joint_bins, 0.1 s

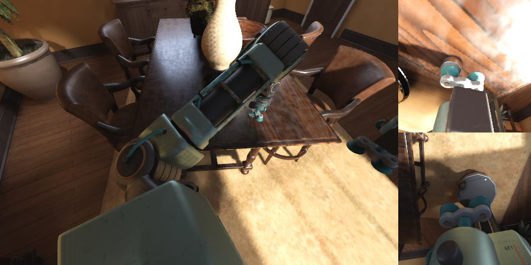R joints 147 -6 63 84 62 -59 2, 457 51 1236, 0 0 -100, 0 -100 0, 40. L joints 116 5 -31 77 -33 -38 2, 604 429 944, -1 0 -100, 0 -100 0, 0. Torso joints 710. Camera 87 67 1512, 30 55 -78, 88 -48 0

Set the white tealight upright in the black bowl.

128 128 128 128 128 128 128 255 127 128 128 127 128 128 128 0 128
